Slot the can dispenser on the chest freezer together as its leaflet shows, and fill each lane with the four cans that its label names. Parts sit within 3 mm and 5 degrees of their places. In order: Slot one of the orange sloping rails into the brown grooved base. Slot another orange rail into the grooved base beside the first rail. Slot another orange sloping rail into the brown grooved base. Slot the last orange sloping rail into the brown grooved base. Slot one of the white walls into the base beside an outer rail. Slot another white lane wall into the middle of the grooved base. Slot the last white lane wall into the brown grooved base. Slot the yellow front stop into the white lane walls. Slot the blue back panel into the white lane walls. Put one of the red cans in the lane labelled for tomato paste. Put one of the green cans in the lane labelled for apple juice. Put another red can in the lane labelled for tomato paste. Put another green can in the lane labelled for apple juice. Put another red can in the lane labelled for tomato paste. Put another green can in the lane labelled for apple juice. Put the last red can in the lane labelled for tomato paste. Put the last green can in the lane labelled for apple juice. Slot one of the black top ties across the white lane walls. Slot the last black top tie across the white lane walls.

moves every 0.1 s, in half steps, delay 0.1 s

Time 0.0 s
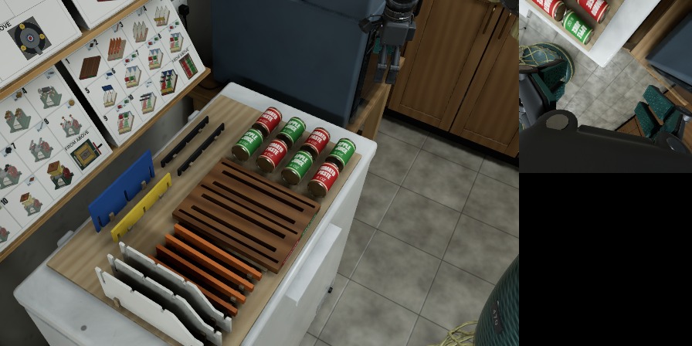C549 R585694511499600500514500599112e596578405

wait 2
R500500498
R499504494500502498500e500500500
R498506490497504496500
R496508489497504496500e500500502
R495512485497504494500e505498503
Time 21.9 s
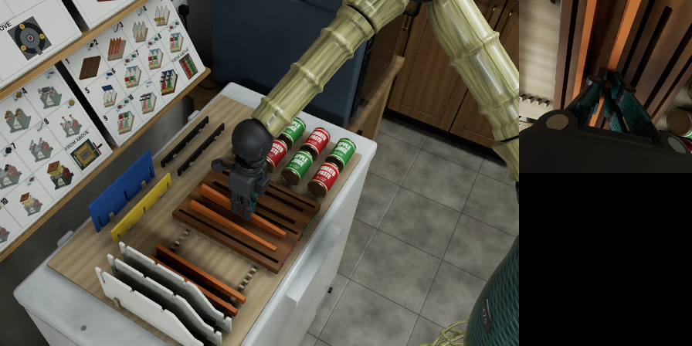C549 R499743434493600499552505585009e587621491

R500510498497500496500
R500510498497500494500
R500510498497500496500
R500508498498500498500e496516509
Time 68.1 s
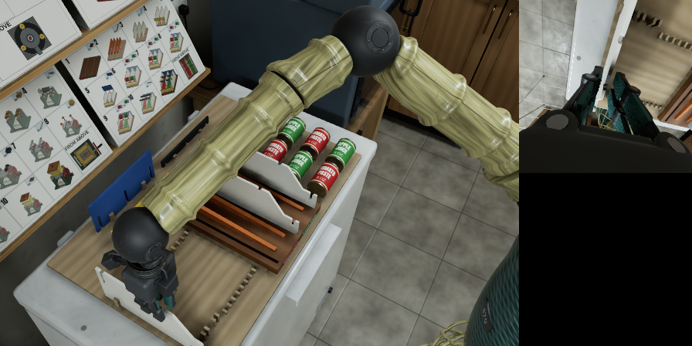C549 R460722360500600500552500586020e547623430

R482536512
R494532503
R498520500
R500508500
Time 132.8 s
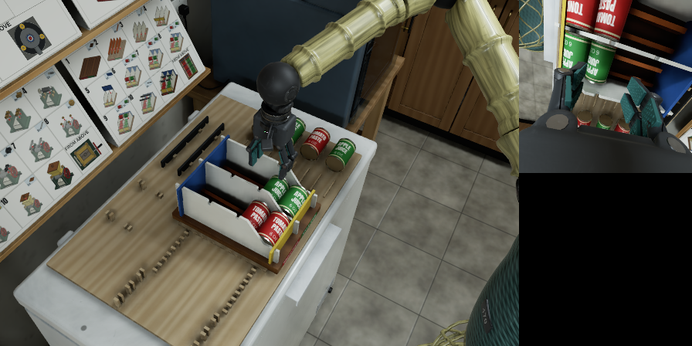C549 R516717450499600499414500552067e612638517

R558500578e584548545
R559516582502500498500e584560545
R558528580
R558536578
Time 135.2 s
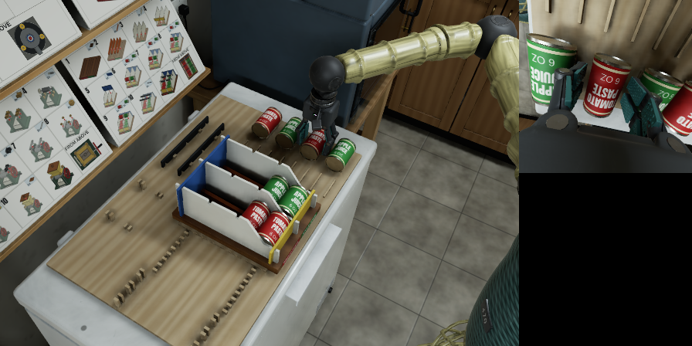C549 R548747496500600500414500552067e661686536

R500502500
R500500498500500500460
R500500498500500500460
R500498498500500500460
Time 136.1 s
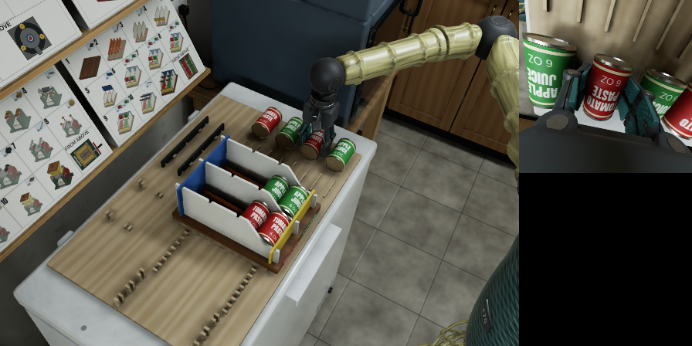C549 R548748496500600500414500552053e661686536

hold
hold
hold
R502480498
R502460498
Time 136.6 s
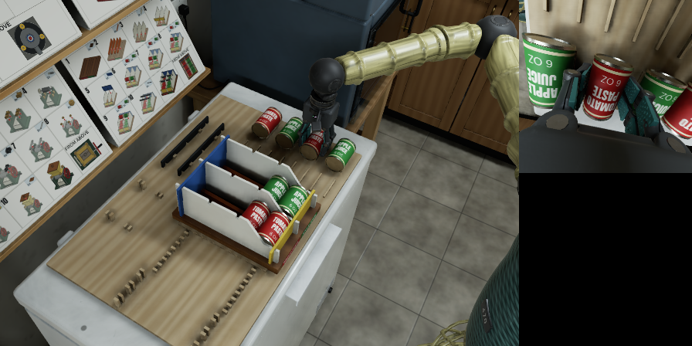C549 R548748496500600500414500552053e661686536

R500444498
R497436496
R489436488
R479440476
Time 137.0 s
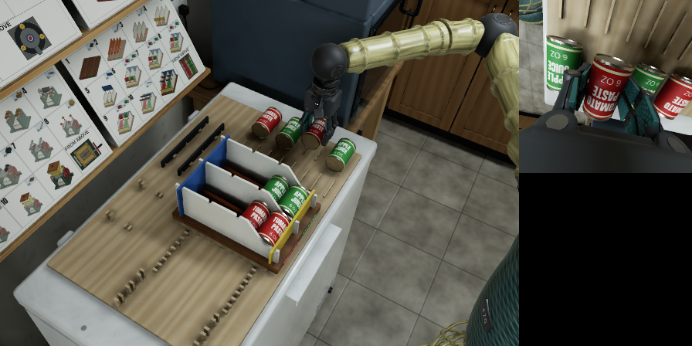C549 R548736496500600500414500552053e661684536

R461446459500500500500
R446450441e430414487
R440452432e423410480
R438454431e422412474
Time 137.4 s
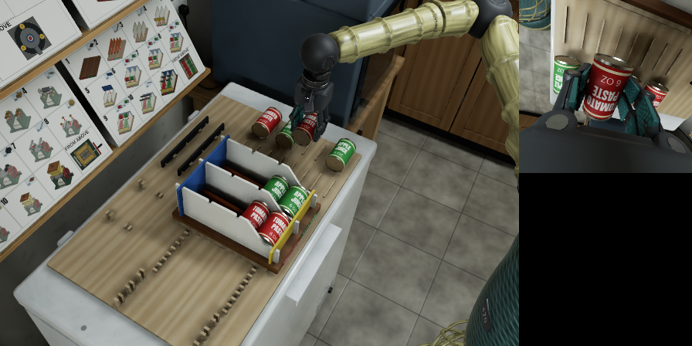C549 R538724486500600500414500552053e650669534

R438452433
R438454433
R436466431
R433476427
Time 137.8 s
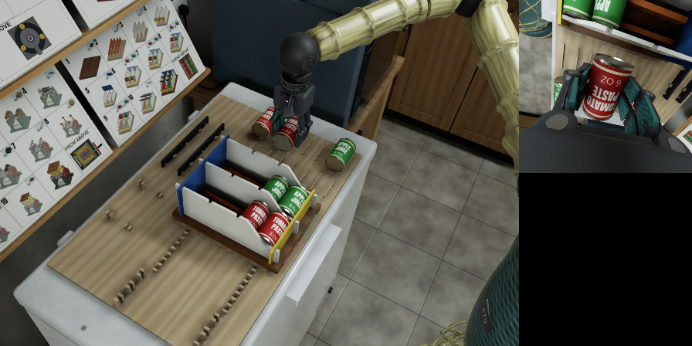C549 R527716473500600500414500552053e633650527

R431486426e414452457
R431492426
R431498426
R431498426498500502500
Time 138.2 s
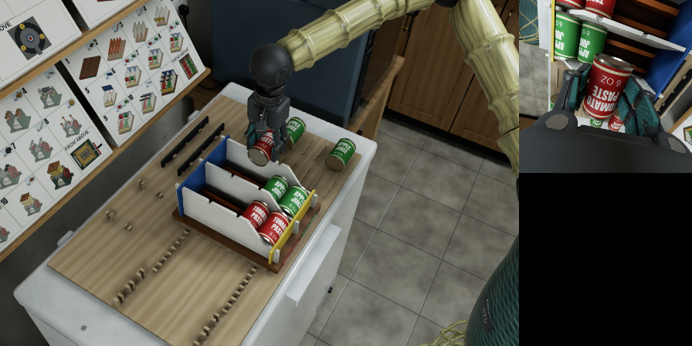C549 R510713456501600500414500552053e614638517

R433498425e421478448
R435498429
R441500438
R451502448
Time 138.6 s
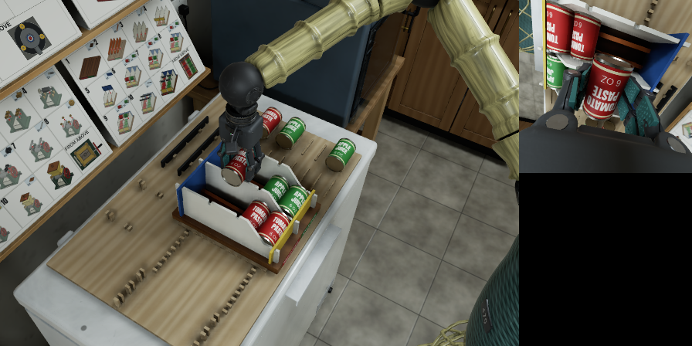C549 R495713440501600500414500552053e596631505

R468504463498500502500
R482508479
R491506494
hold
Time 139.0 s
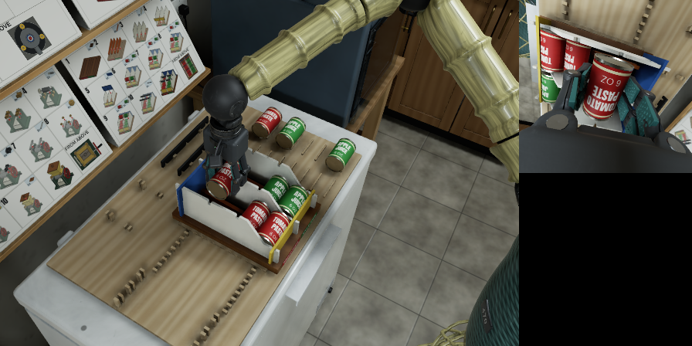C549 R489714433500600499414500552053e587630498

hold
hold
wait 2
R502498500
hold
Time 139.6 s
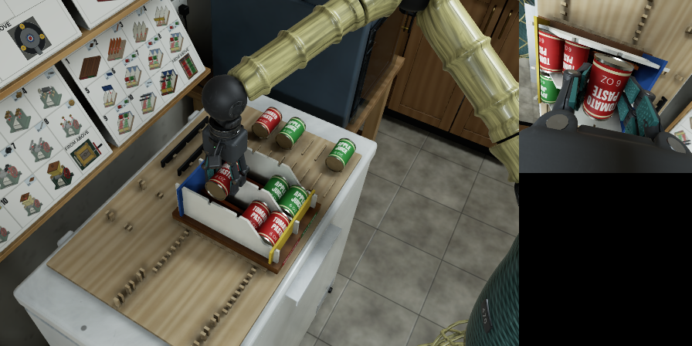C549 R489714433500600499414500552053e587630498

hold
hold
R500504498e494508501
R499512496502500498500
R499518496
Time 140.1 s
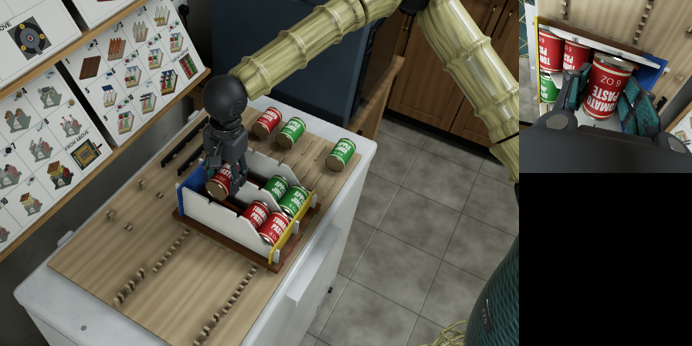C549 R489715433500600499414500552053e587630498

R500522498
R502530500
R502538500
R500546498e489520504
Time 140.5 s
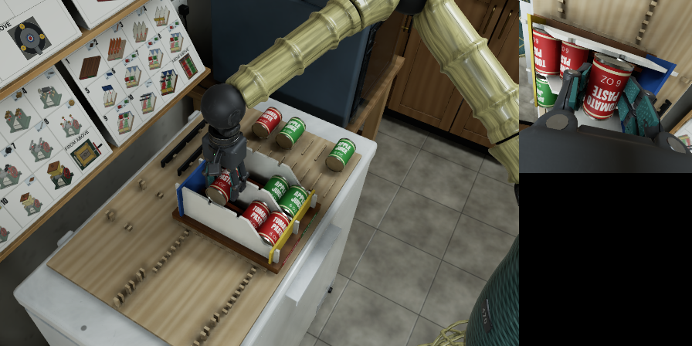C549 R489720433501600500414501552053e585632498

R500548498e487524505
R502548498
R502544498
R502536498
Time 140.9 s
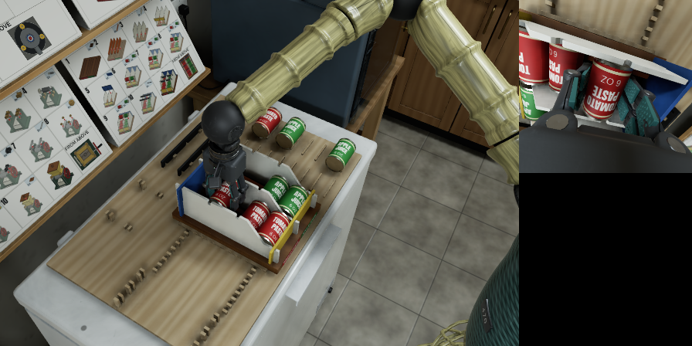C549 R489730433501600500414501552053e582636498

R500526498
R500516500
R502510500
hold
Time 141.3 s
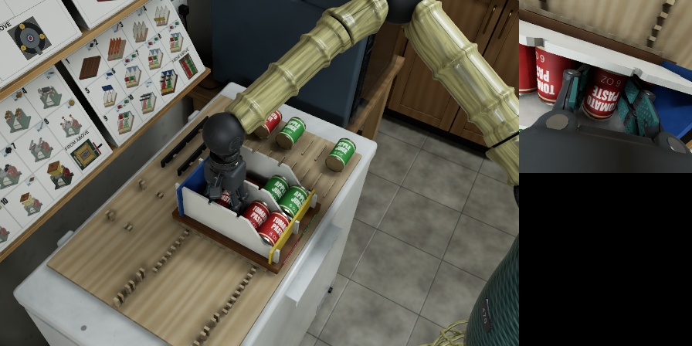C549 R489738433501600500414501552053e580638498

hold
R500498498
hold
hold
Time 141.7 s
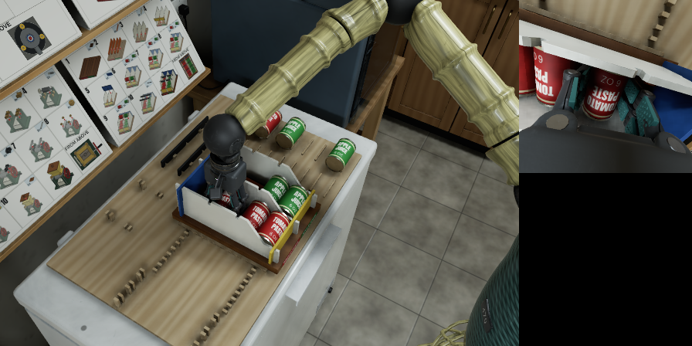C549 R489738433501600500414501552053e580638498

hold
R500500500500500500510
R500500500500500500507
hold
hold
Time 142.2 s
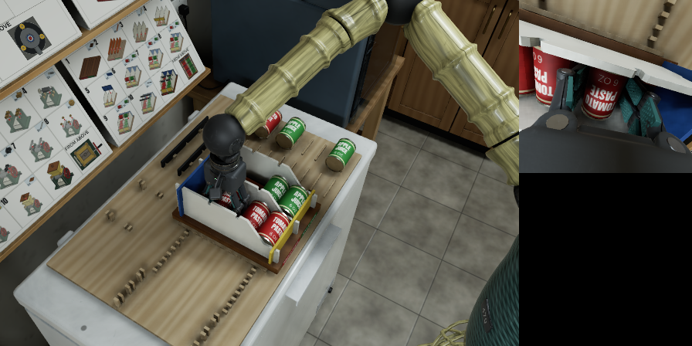C549 R489738433501600500414501552061e580638498

hold
hold
R502480498e507498505
R502458498
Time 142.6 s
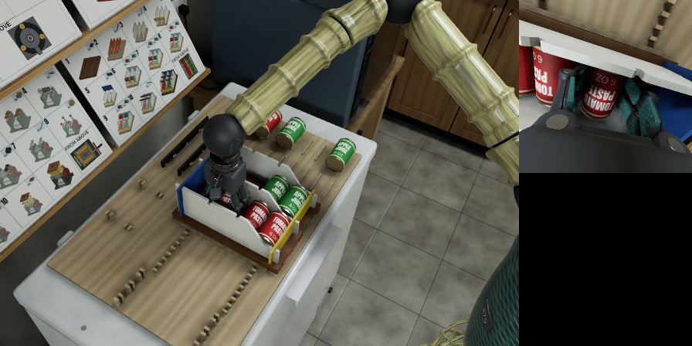C549 R489738433501600500414501552060e580638498

R500444498
R500438500
R504434501e521480504
R512436508e526484509
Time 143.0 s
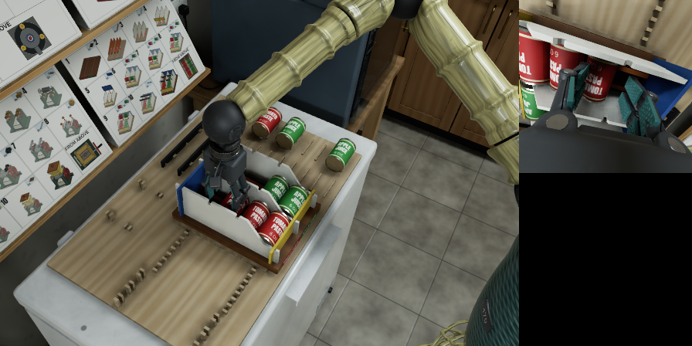C549 R489727433500600500414500552060e583634498

R528448519
R545462530500500500507
R566480544
R580494554e580516558
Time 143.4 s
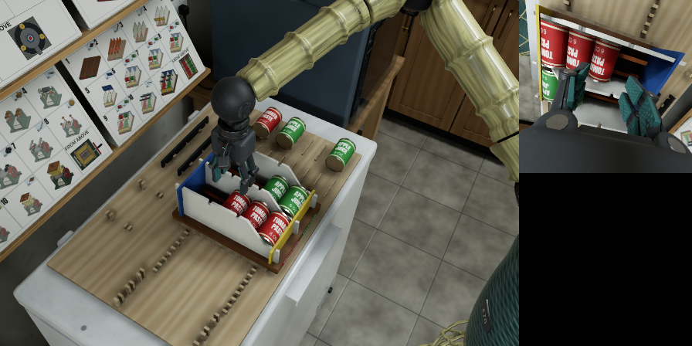C549 R493717436500600500414500552060e592631502

R584500557e585526561
R582500557e588528556
R584500557e590536554
R584500557e591544552
